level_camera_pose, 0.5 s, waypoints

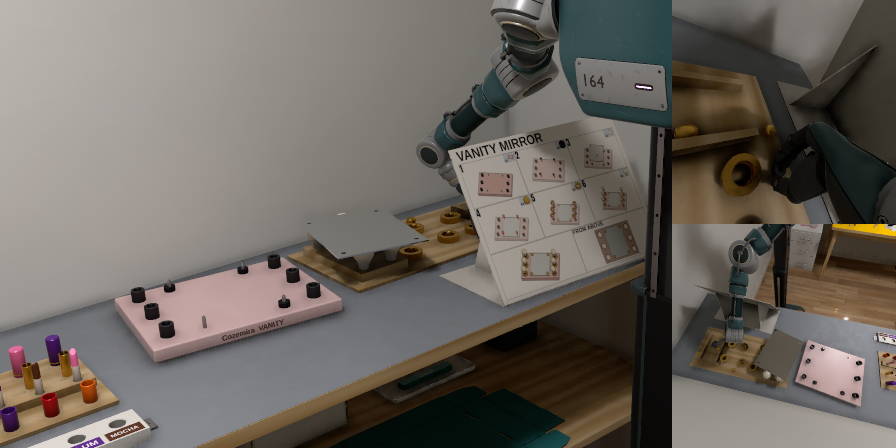R 285 654 1788, -1 100 0, 98 1 -21, 16, tips 15 29 125, 24 60 125, 7 60 125, -10 40 65, -21 39 59. Base. Camera 677, -2 32 95, 100 7 0
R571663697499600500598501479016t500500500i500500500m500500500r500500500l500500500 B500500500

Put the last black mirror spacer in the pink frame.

R571656697500600500594500465000t501511497i499496499m500497499r500500494l501500495
